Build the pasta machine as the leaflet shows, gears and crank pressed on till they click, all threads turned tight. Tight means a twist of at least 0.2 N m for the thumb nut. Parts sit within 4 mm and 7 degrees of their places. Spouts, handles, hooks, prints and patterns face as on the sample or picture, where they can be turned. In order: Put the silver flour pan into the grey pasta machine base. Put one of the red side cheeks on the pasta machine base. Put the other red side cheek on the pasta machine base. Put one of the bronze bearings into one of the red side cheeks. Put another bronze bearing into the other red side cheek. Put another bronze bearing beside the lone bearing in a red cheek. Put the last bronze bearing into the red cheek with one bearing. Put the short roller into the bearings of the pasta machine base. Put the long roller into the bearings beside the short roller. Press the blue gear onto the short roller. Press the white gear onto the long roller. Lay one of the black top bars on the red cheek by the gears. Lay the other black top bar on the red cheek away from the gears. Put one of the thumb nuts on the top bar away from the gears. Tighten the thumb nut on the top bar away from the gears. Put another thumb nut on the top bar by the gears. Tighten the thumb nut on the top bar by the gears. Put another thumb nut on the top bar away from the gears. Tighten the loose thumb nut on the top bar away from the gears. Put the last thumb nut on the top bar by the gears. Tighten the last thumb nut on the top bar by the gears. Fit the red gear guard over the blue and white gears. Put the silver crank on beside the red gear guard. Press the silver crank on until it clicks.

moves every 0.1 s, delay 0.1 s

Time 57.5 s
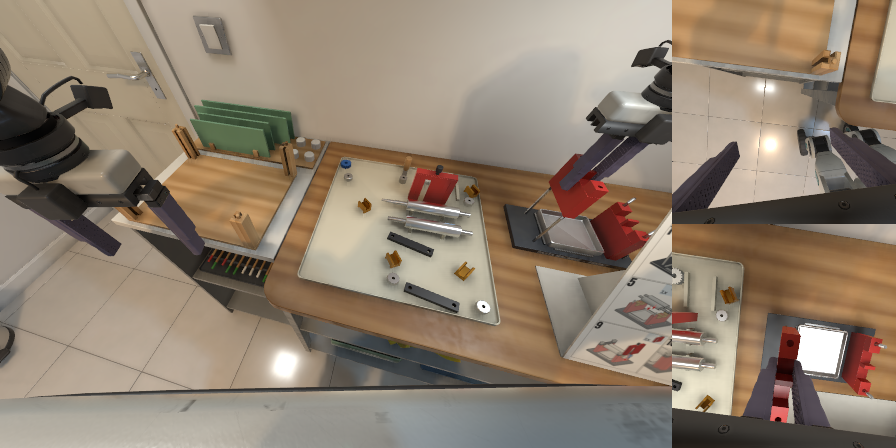C552 R624591340501600501597499474020e630527265 L428588302500600500600500502128e370534256

R500509499
R500507499
R500505500
R500505500
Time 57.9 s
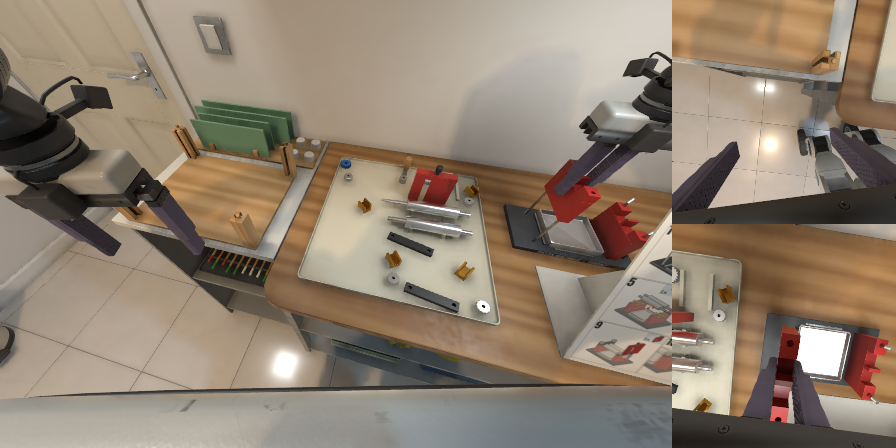C552 R624594340501600501597499475020e630528265 L428588302500600500600500502128e370534256

R500506500
hold
hold
hold
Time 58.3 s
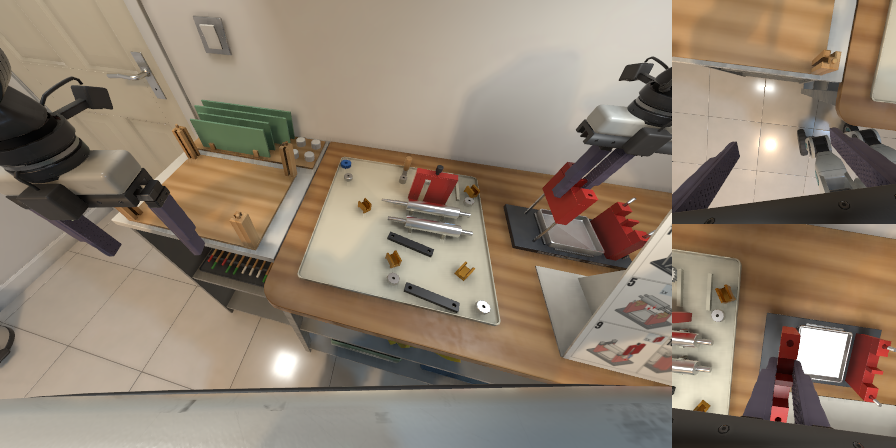C552 R624596340501600501597499475020e630529264 L428588301500600500600500502128e369534256

hold
R500498500
hold
R500498500
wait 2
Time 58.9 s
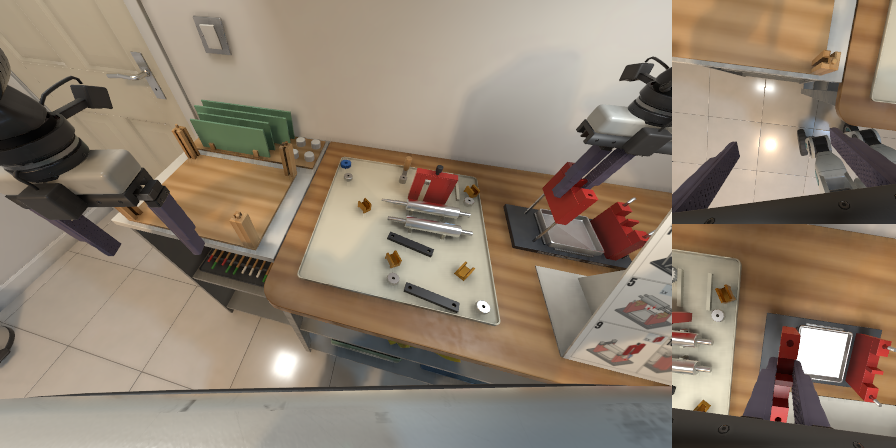C552 R624596340501600501597499474020e630529265 L428588302500600500600500502128e370534256

hold
R500504500
R500511500e500500500
R500520500e500502501
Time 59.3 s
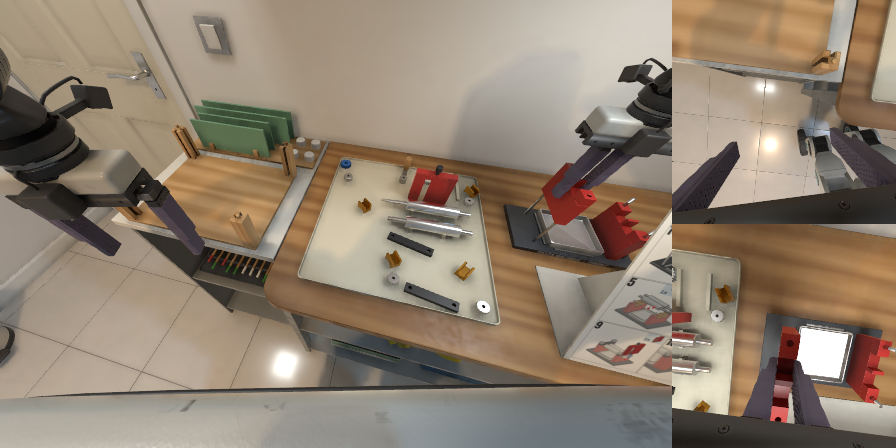C552 R624597340501600501597499474020e630529265 L428588302500600500600500502128e370534256

R500525500
R500528499
R500527499
R500522500
